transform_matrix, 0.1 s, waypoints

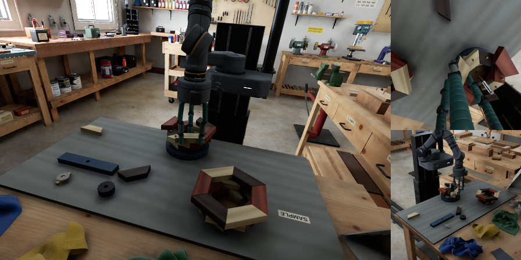R 483 -28 109, 0 1 -100, -11 -99 -1, 57. Base. Camera 1058 161 459, -85 -26 -47, -33 94 8
matrix: 0.994 -0.106 -0.001 0.483 -0.106 -0.994 0.006 -0.028 -0.001 -0.006 -1.000 0.109; gripper: 0.057
base: 0.000 0.000 0.000

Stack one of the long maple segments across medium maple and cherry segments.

matrix: 0.994 -0.105 -0.001 0.483 -0.105 -0.994 0.004 -0.028 -0.002 -0.004 -1.000 0.110; gripper: 0.062
